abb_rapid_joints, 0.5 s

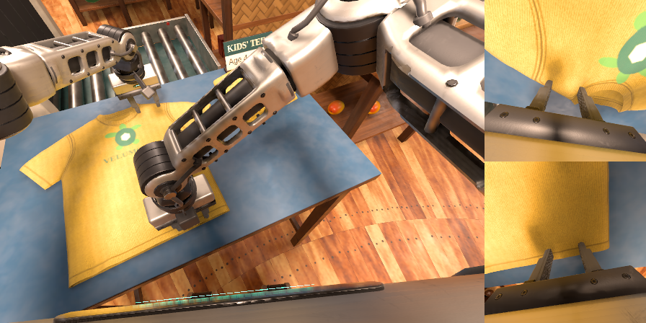R joints 92 -11 -120 100 -94 60 89, 271 88 16, 0 0 -100, 38 -93 1, 49. L joints 77 16 -100 34 -93 65 -137, 635 235 16, 16 7 -98, -38 93 0, 49. Torso joints 439. Base. Head -5 57. Camera 109 -6 479, 54 -5 -84, -9 -100 0
T_ROB_R: MoveAbsJ [91.6,-10.6,-120.1,99.5,-93.9,60.1,88.7], vmax, fine, tool0;
T_ROB_R: g_MoveTo 48.7;
T_ROB_L: MoveAbsJ [77.4,16.1,-100.2,33.6,-92.5,64.9,-137.5], vmax, fine, tool0;
T_ROB_L: g_MoveTo 49.0;
Set_torso [439.1];
Set_base [0.0,0.0,0.0];
Set_head [-5.0,57.1];

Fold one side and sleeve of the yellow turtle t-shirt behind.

T_ROB_R: MoveAbsJ [91.2,-10.6,-120.4,99.1,-94.2,59.8,88.5], vmax, fine, tool0;
T_ROB_L: MoveAbsJ [77.0,15.8,-100.1,32.7,-92.4,64.5,-138.2], vmax, fine, tool0;
Set_head [-5.0,57.0];
